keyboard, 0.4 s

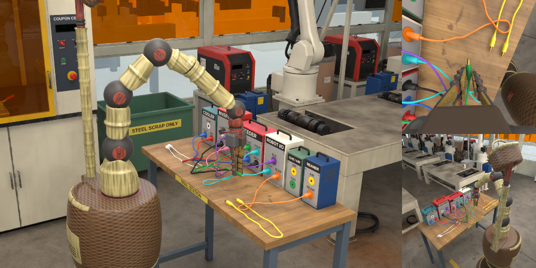R 162 861 1943, 4 100 -2, -67 1 -74, 13. Base. Camera 958, 0 34 94, 100 -1 0

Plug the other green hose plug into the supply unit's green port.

> d29 r34 s19 k1 q16 l2 x13
